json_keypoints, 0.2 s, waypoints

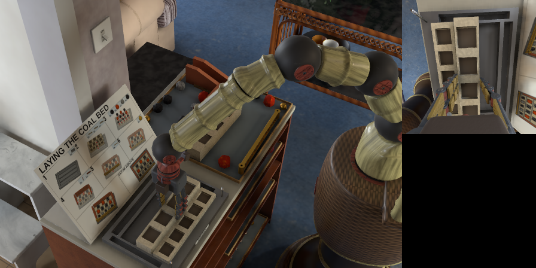R 627 290 63, 0 -2 -100, 97 -25 1, 53. Base. Camera 296 1135 1369, 18 -65 -73, -96 -28 1
{"arm": {"points": [626.3, 293.1, 183.3, 591.0, 299.4, 63.1, 662.1, 281.2, 63.7]}, "base": [0.0, 0.0, 0.000]}

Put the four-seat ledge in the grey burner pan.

{"arm": {"points": [626.0, 290.7, 175.5, 595.6, 296.5, 55.3, 657.3, 280.6, 55.8]}, "base": [0.8, -0.3, 0.001]}
